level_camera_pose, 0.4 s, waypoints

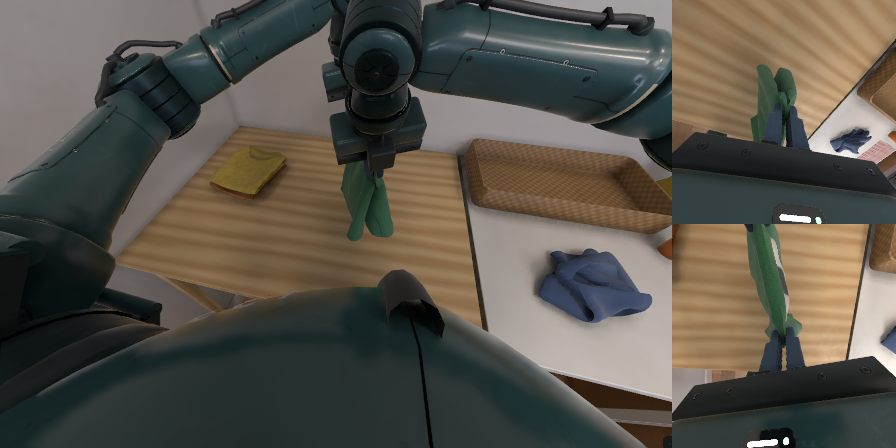R 65 248 304, 14 93 35, 98 -17 8, 7. L 52 250 448, 19 98 1, 98 -19 9, 8. Base. Head 14 53. Camera 1275, 0 79 61, 100 0 0
R516562326514593535598483508007 L513563362519598501598481509008 B500500500 E500500

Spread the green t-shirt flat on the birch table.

R517561330517591539594474521007 L509561365527596506594473522007
